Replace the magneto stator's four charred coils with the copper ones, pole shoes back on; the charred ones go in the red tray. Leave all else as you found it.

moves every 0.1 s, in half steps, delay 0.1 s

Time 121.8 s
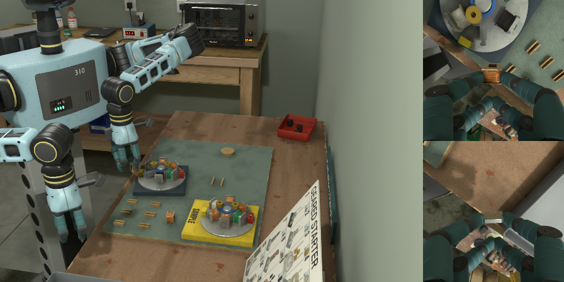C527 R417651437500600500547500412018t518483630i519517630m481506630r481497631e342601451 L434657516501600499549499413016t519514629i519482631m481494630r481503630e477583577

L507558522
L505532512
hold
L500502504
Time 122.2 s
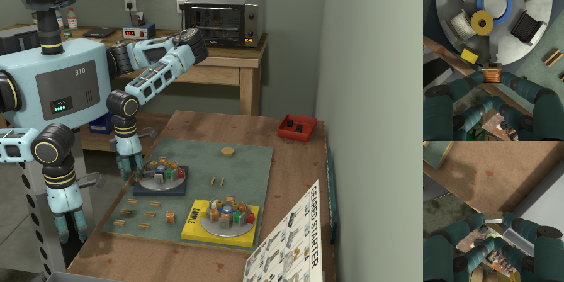C527 R417651437500600500547500412018t518483630i519517630m481506630r481497631e342601451 L435664518500600500548500412016t519514629i519482631m481494630r481503630e478586577

hold
hold
hold
L500498502500502500500
L502500502504502500500
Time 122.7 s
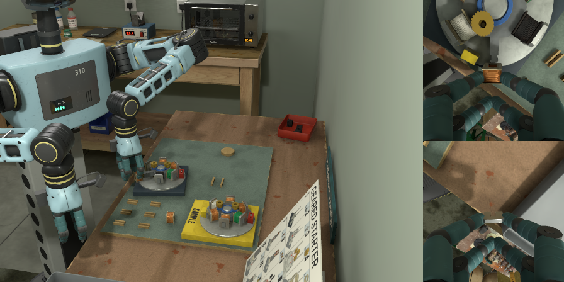C527 R417651437500600500547500412018t518483630i519517630m481506630r481497631e342600451 L435665518500600500548500412016t519514629i519482631m481494630r481503630e478586577

L506500502508502499500
L510502503510502499500
L510500505
L511502507
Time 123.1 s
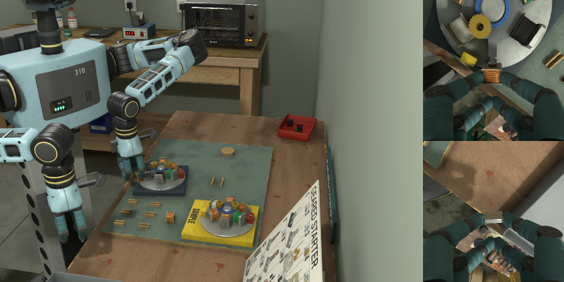C527 R417651437500600500547500412018t518483630i519517630m481506630r481497631e342600451 L437665518500600504547504412016t519514629i519482631m481494630r481503630e478587576

L511502509
L511504509
L513502509
L513502509i500544467
